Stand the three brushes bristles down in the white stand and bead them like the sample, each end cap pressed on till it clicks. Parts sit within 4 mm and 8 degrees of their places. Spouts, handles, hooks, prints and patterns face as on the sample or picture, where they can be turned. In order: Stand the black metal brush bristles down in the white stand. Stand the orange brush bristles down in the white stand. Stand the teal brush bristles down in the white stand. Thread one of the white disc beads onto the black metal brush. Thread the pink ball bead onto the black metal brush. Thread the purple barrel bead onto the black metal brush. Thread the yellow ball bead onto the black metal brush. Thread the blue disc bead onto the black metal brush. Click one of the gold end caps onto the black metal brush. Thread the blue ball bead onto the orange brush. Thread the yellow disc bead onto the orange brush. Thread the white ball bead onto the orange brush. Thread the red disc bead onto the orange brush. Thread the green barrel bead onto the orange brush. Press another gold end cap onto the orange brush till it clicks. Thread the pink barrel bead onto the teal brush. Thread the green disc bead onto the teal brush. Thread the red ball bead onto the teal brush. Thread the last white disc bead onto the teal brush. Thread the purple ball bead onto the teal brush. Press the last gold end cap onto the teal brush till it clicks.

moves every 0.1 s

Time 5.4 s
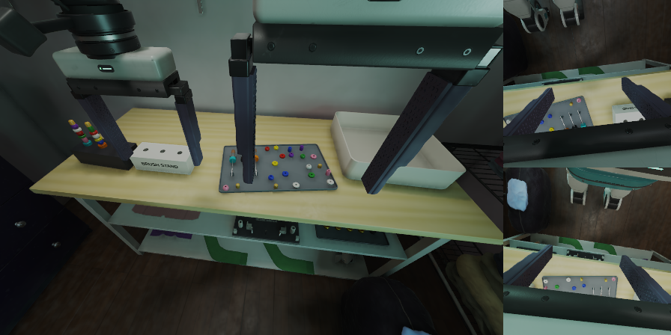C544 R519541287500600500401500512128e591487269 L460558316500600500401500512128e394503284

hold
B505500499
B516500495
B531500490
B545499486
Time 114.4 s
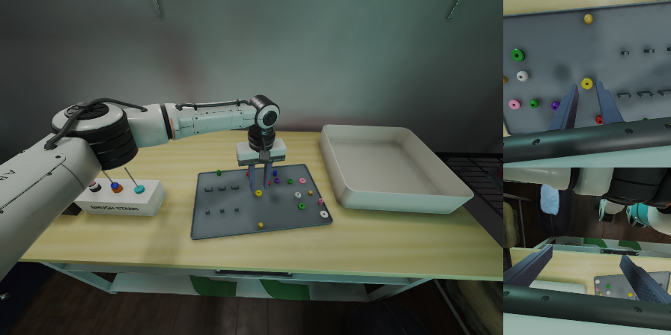C544 R575541255500600500401500512128e633509223 L509618347500600500402500482033e444541310

hold
L500504500
L500508499
L500513499
L499515500
L499514500
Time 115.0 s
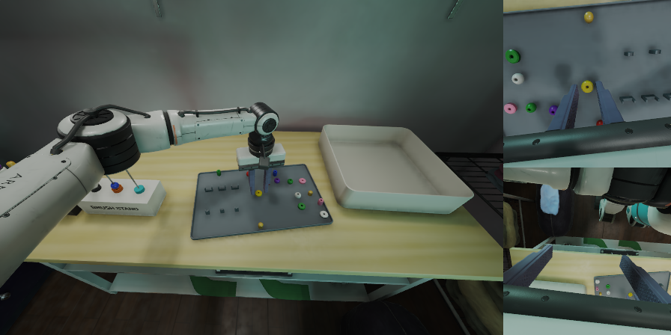C544 R575541255500600500401500512128e633509223 L509623347500600500402500483033e444544310

L500509500
L501504500
hold
hold
L500500500500500500467
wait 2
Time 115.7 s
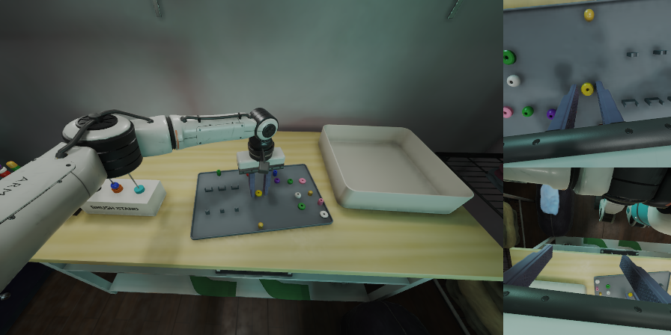C544 R575541255500600500401500512128e633509223 L509625347500600500402500483033e445545310

hold
hold
hold
hold
hold
L500492500
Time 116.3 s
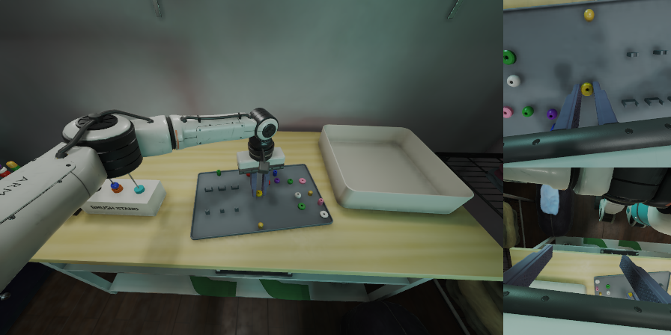C544 R575541255500600500401500512128e633509223 L509625347500600500402500483023e445545310

L498482500
L490471499
L479464498e475478501
L466467497e464479498
L455475496e457485495
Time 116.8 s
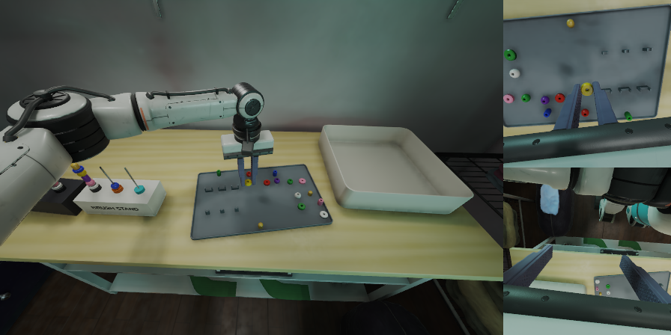C544 R575541255500600500401500512128e633510223 L497609346500600501402500483023e434537310

L451479496e454487491
L451479496
L451479496
L451479496
L451479496
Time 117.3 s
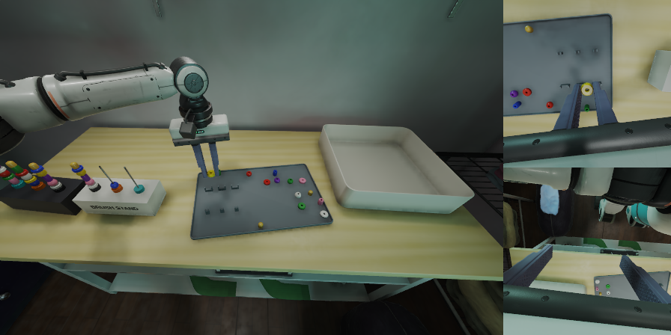C544 R575541255500600500401500512128e633509223 L473598344500600501402500483023e409531303

L451479496
L452480497e468490479
L452480497
L451479496
L451479496
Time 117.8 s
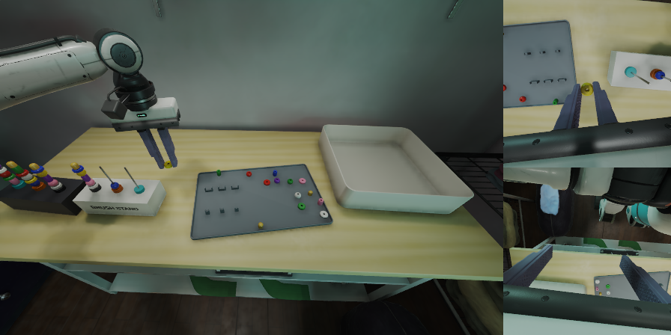C544 R575541255500600500401500512128e633509223 L443586342500600500402500483023e391527291

L451480496
L451481496
L450482496
L449484497
L450488496e485498479
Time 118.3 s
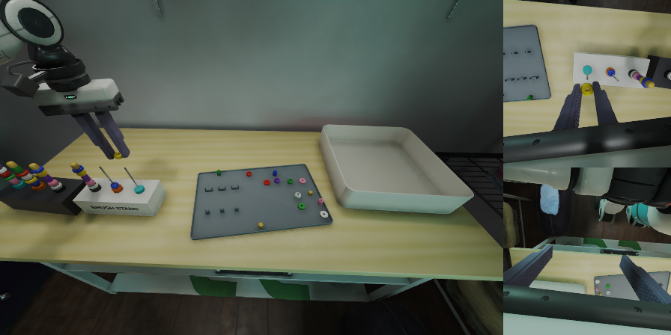C544 R575541255500600500401500512128e633510223 L415576341500600500402500483023e379528279

L453492496
L464496497
L476499499
L489499500
L497500500
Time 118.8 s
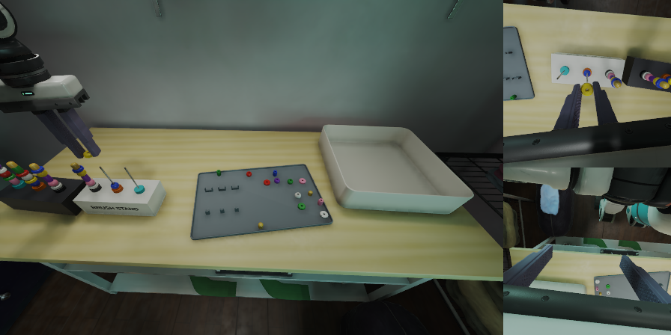C544 R575541255500600500401500512128e633510223 L401574340500600500402500483023e375528272

L500500500
hold
L500501500
L500507500
L501514500
L500519500
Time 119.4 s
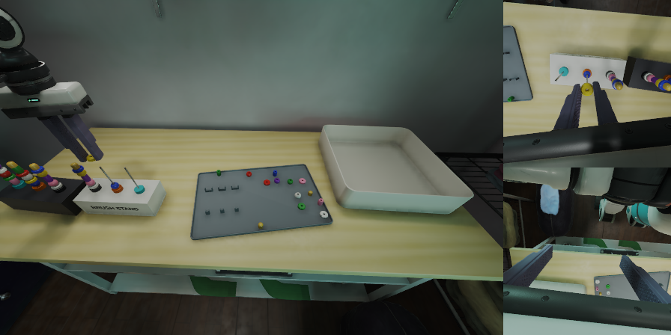C544 R575541255500600500401500512128e633510223 L401579340500600500402500483023e375529272

L500521500
L500518500
L500514500
L500517500
L500524500
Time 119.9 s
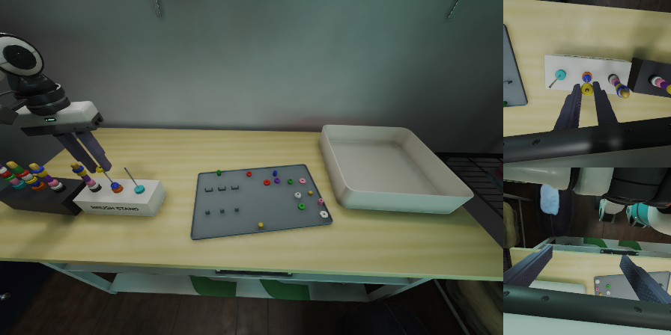C544 R575541255500600500401500512128e633510223 L401589340500600500402500483023e374532271

L500529500
L500530500
L500523500
L500514500500500500512
L500506500
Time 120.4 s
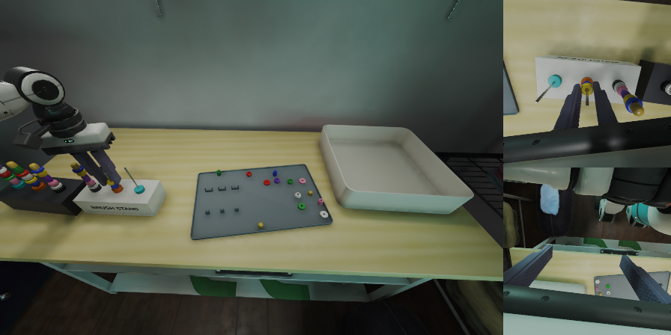C544 R575541255500600500401500512128e633510223 L401601340500600500402500482023e373536270

L500502500
hold
hold
hold
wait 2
L500492500
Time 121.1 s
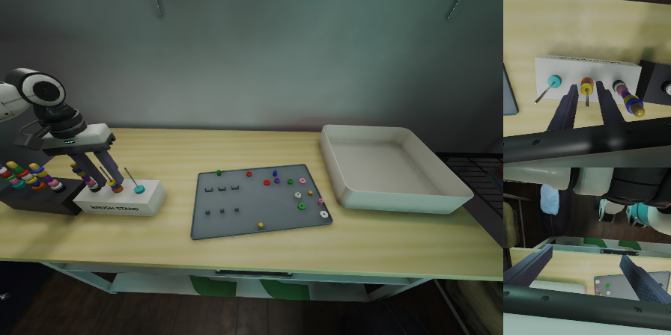C544 R575541255500600500401500512128e633510223 L401601339500600500402500483035e373536270

L500482500e500491498
L500468500
L502457500
L510454500500500500500
L520458501501501500500
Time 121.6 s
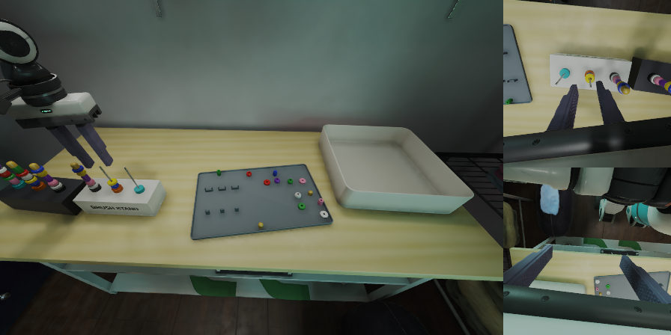C544 R575541255500600500401500512128e633509223 L404580340500600501402500483035e374530272

L534474502501503500500
L546491502501504500495
L551504502502505500500
L551510502502505499500e514496518
L551513502502505499500e516495519
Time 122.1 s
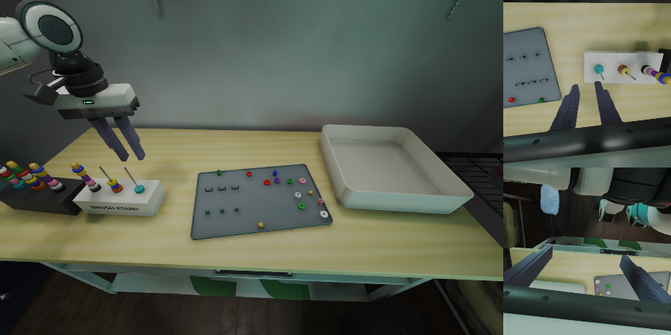C544 R575541255500600500401500512128e633509223 L430579340500600504400500491030e381527281

L550515502502505499500
L550516502502505499500
L550517503502505499500
L549517503503505499500
L549517502503505500500
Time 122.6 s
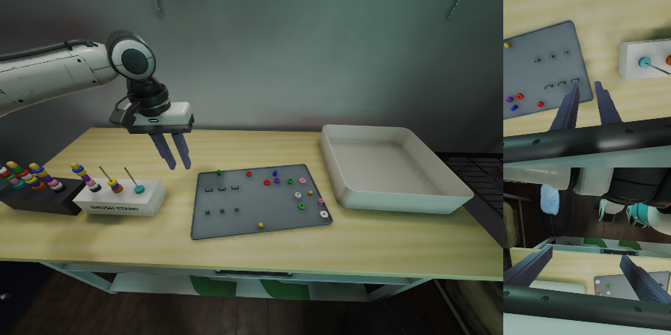C544 R575541255500600500401500512128e633509223 L457588341501600508400501500030e393527293

L549517502502505500500e529500521
L550517502502505499500
L549517502503505499500
L549517502503505499500
L549517502502505499500
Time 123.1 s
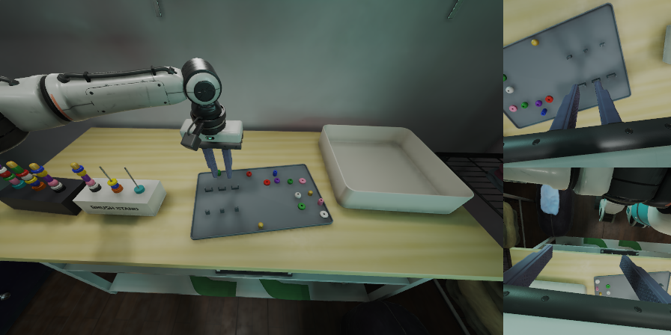C544 R575541255500600500401500512128e633509223 L485597342502599512401501510030e412530304

L549517503502505499500
L549517503503505500500e542505512
L550517502503505500500e542506509
L550516502503505499500e544509507
L549517502502505499500e544510504
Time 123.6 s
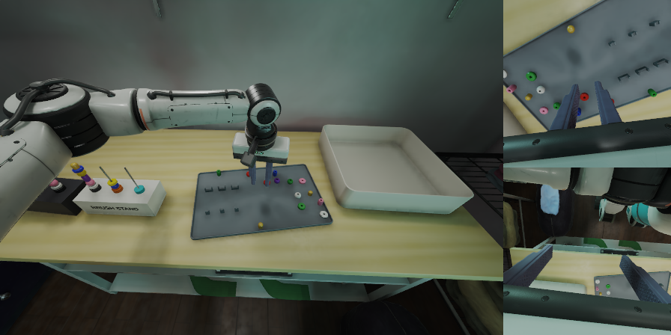C544 R575541255500600500401500512128e633510223 L512607343503599515402500519030e436534310

L548517502503505499500e545508501
L549517502503505499500
L548516503503505499500
L545514503503505499500
L533511501
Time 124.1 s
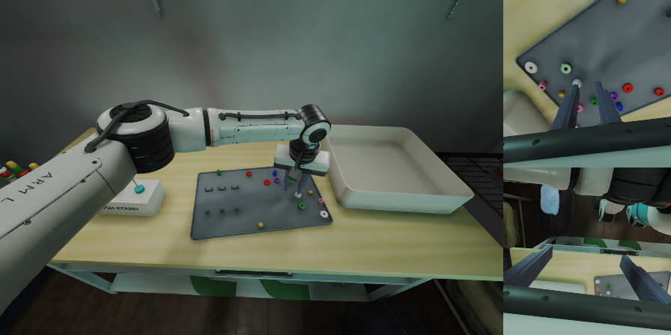C544 R575541255500600500401500512128e633509223 L538616344506598519404500528030e461540308

L521507501501502500500
L510504501
L503501501
L500500501501500499500
hold
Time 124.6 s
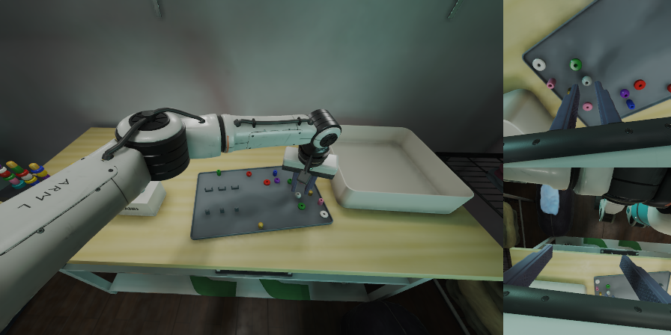C544 R575541255500600500401500512128e633509223 L542617344506598520404500529030e467542306

hold
L499503500
L499508499
L499513499
L500515500
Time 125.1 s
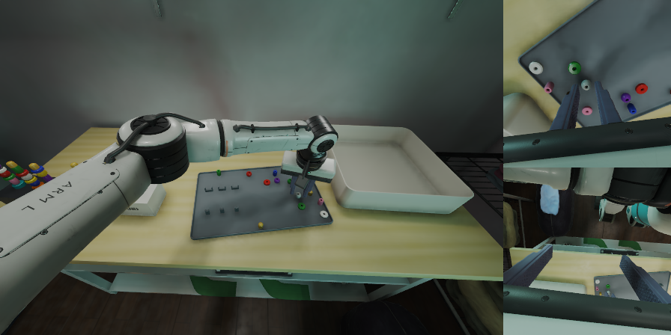C544 R575541255500600500401500512128e633509223 L541621344506598520404500529030e467544306

L501513500
L500509500
hold
hold
L500500500500500500471
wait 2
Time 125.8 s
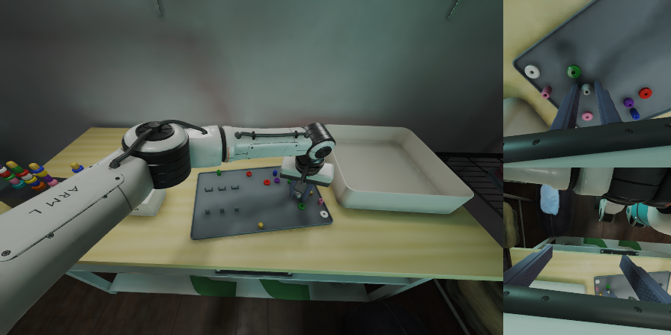C544 R575541255500600500401500512128e633509223 L541624344506598520404500529030e467546305

hold
hold
hold
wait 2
L500491500e500492501
L498481500e498486503
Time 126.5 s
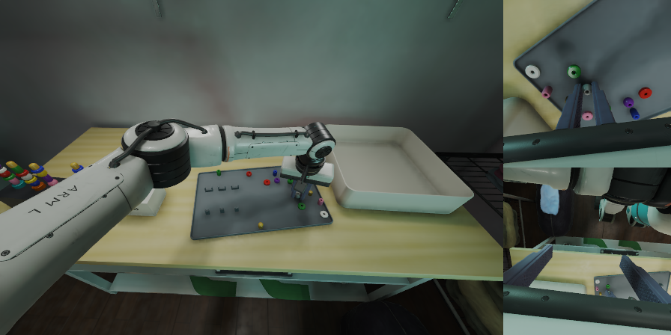C544 R575541255500600500401500512128e633509223 L541623344506598520404500529019e467545305

L488471500
L475466499
L460470499
L450480497
L447484497499501500500e446487504
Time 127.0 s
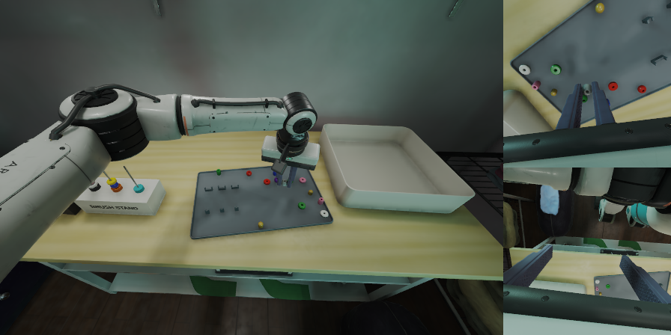C544 R575540255500600500401500512128e633509223 L525607343507598521404500529019e448535310

L447485498499501501500e447486499
L446485498
L446486497
L447485498
L446485498499501501500
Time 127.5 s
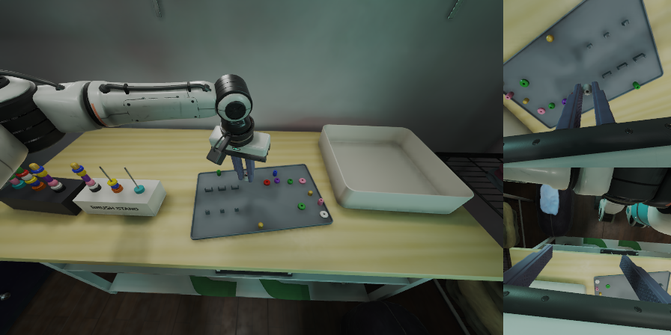C544 R575541255500600500401500512128e633510223 L496600342507598520405500530019e419531307

L447484498e454491481
L447484498
L447485498
L447485498500501500500
L447485498
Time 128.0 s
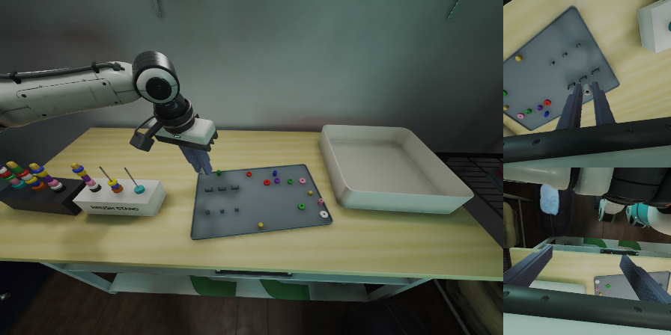C544 R575541255500600500401500512128e633510223 L466591342507598520405500532019e394529294

L447484498
L447484498e470499469
L447485498e474497469
L447485498
L447485498500501501500
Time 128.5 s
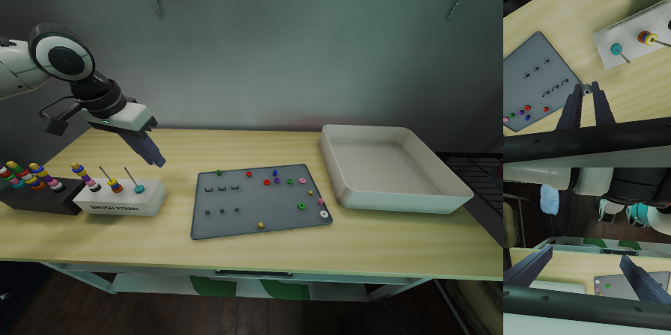C544 R575541255500600500401500512128e633509223 L437582341508598520405501532019e378529277

L447487498
L446489498
L446491498
L450493499
L462496499
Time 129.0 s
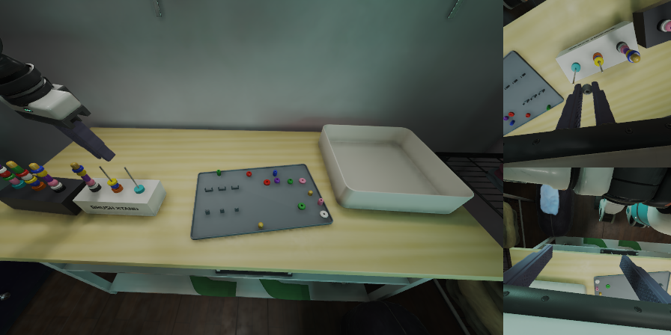C544 R575541255500600500401500512128e633509223 L408576340508598520406501533019e370532263

L475499499
L488500500
hold
L500500500
hold
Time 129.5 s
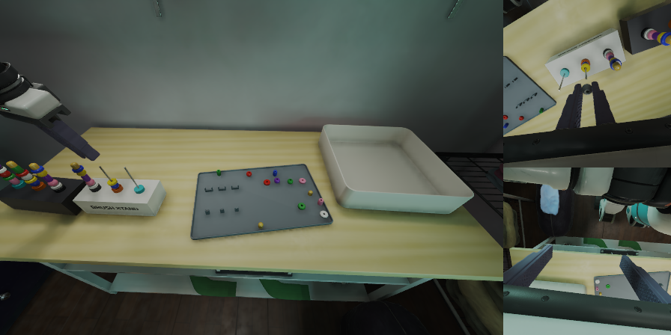C544 R575541255500600500401500512128e633509223 L401576340507598520406500533019e368532260

L501501500
L501508500
L500515500
L500517500
L500516500
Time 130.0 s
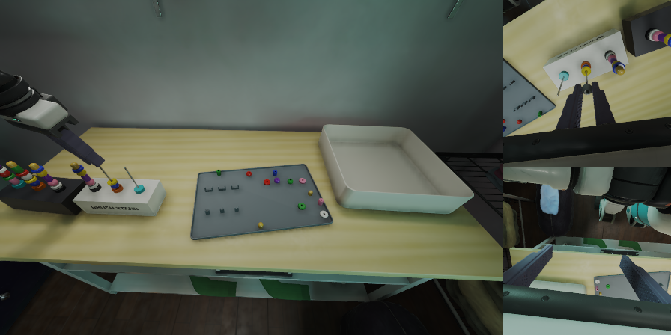C544 R575541255500600500401500512128e633509223 L401582340507598520406500533019e368534259

L500516500
L500518500
L500524500
L500530500
L500525500500501500500
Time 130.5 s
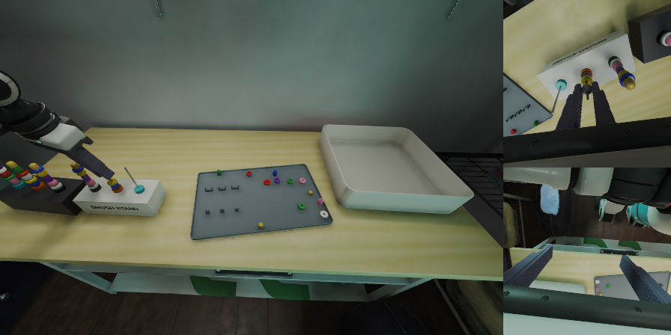C544 R575541255500600500401500512128e633509223 L401595340507598520406500533019e367536258

L500516500500501500514
L500507500
hold
L500500500
hold
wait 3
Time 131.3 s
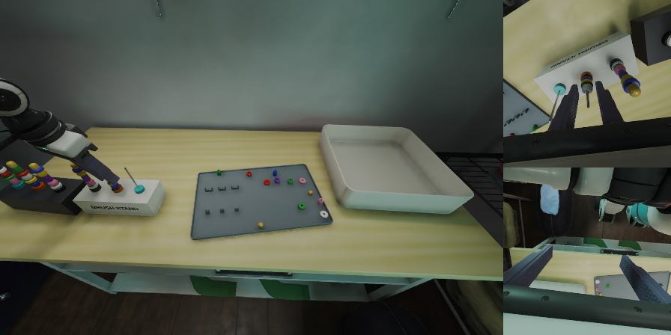C544 R575541255500600500401500512128e633509223 L401598340507598520406500534033e367537257

L500492500
L500482500
L501468500e502492503
L504458501e503489507
L513458502499501500500e506488514
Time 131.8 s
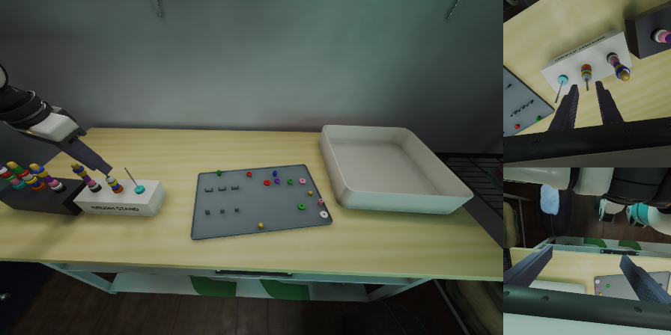C544 R575541255500600500401500512128e633510223 L402585340507598520406500534033e368534259

L524466504498502501500
L536486507498504501500
L546505509498504501500
L549516509498504501500
L549519509498505501500
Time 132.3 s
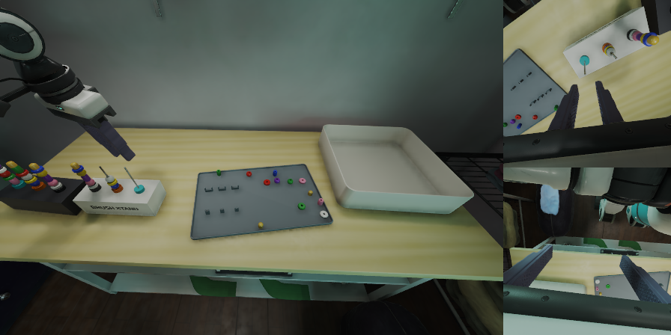C544 R575541255500600500401500512128e633509223 L422579343506598516408499540033e375529273

L547520508498505501500
L547519508498504501500e524496530
L548519508498504501500
L548518509498504501500
L547520509498505501500
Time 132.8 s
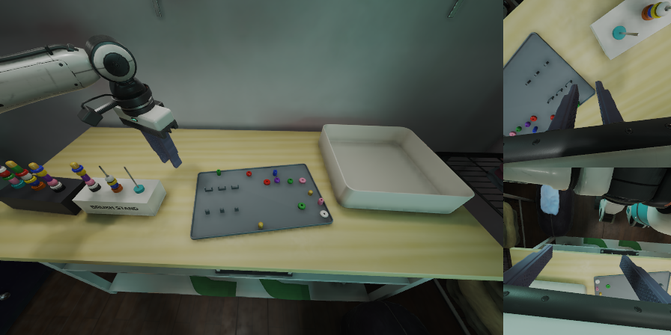C544 R575541255500600500401500512128e633509223 L449590348504599511412499547033e390528290

L547520509498505501500
L547519508498504501500
L548519509499504500500e538505523
L548519509499505500500e541505521
L547518509498505501500e545507519
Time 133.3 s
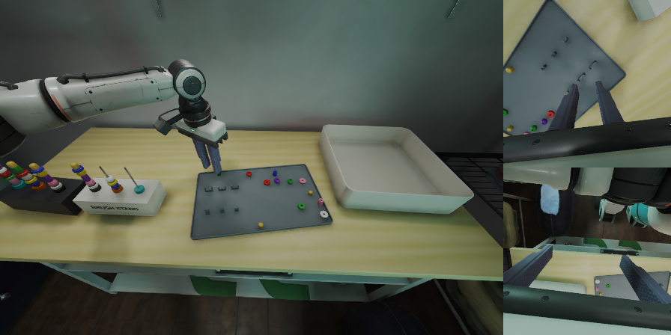C544 R575541255500600500401500512128e633509223 L475601352503600507416499555033e412532304

L547519508498504501500e547508516
L547519509499504501500
L547519509499504501500
L547519509499504501500
L546519508499505501500
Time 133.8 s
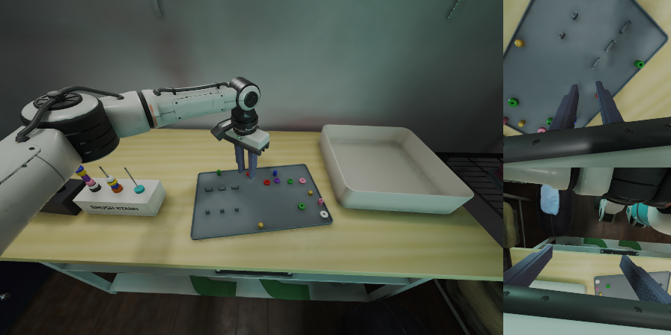C544 R575541255500600500401500512128e633509223 L501612357501600502421499561033e441538310

L543517508499504500500
L532512507499503500500
L520508504
L510503503501501500500
hold
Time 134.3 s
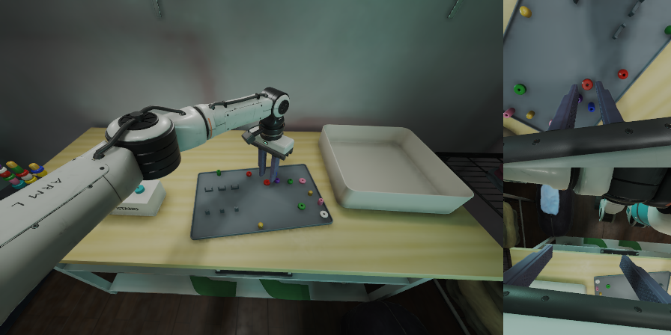C544 R575541255500600500401500512128e633509223 L517618359500600500424500565033e463543307

hold
L499500500
hold
hold
L500504501
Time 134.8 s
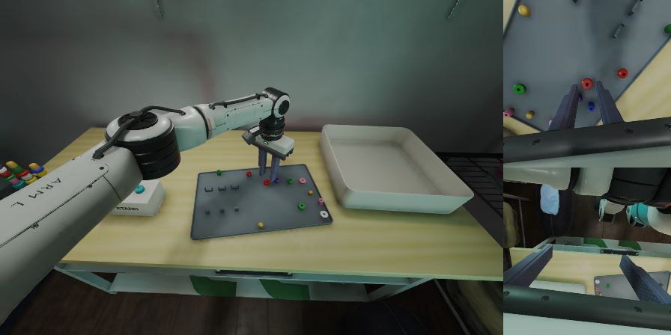C544 R575541255500600500401500512128e633509223 L517618359500600500424500566033e462543307

L500509501
L500513500
L499515500
L500513500
L500509500
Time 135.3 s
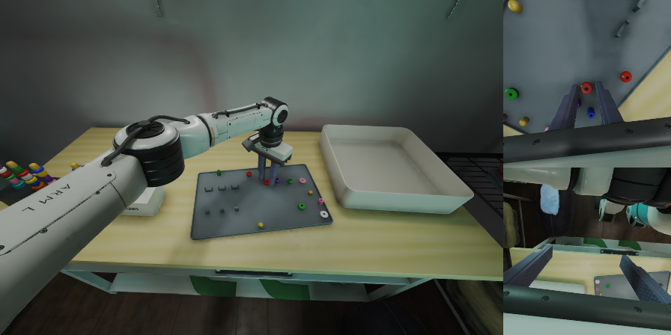C544 R575541255500600500401500512128e633509223 L516624359500600500424500565033e464547306

L500504500
L500502500
hold
L500500500500500500467
hold
